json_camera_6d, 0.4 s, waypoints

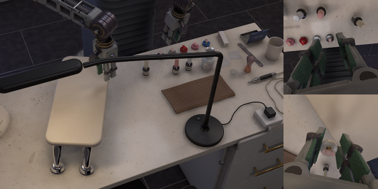R -136 -88 1720, -2 66 75, -63 -59 50, 34. L 124 -245 1888, -15 52 84, -81 42 -41, 34. Camera 2183, 3 -67 -74
{"right": {"position": [-0.136, -0.088, 1.720], "rotation": [-0.773, 0.462, -0.435, -0.634, -0.588, 0.503], "gripper": 0.034}, "left": {"position": [0.124, -0.245, 1.888], "rotation": [0.562, 0.744, -0.362, -0.813, 0.417, -0.407], "gripper": 0.034}}

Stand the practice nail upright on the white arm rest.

{"right": {"position": [-0.229, -0.039, 1.690], "rotation": [-0.958, 0.195, -0.208, -0.284, -0.722, 0.631], "gripper": 0.000}, "left": {"position": [0.123, -0.245, 1.888], "rotation": [0.562, 0.744, -0.362, -0.813, 0.416, -0.407], "gripper": 0.034}}
